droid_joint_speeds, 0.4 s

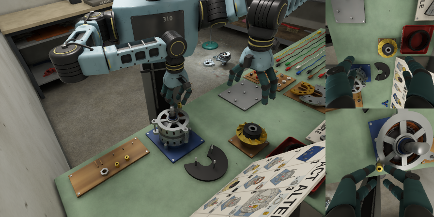R joints 90 14 -90 116 -90 90 -7, 310 29 121, 0 0 -100, 33 -94 0, 16, tips 19 -16 130, 19 16 130, -19 15 130, -19 -14 130. L joints 129 58 -117 114 -69 89 80, 423 241 220, 0 0 -100, 87 49 0, 108, tips 19 62 132, 19 -62 131, -19 -62 131, -19 63 131. Torso joints 704. Base. Camera 917 -51 611, -76 3 -65, 11 99 -9

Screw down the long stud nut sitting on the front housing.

[0.00, 0.04, 0.01, 0.01, 0.00, 0.01, -0.79, 0.94, -0.001, 0.009, 0.000, 0.000, -0.014, 0.000, 0.000, -0.012, 0.000, 0.000, 0.013, 0.000, 0.00, 0.00, 0.00, 0.00, 0.00, 0.00, 0.00, 0.03, 0.000, 0.000, 0.000, 0.000, 0.000, 0.000, 0.000, 0.000, 0.000, 0.000, 0.000, 0.000, 0.000, 0.000, 0.000, 0.000]
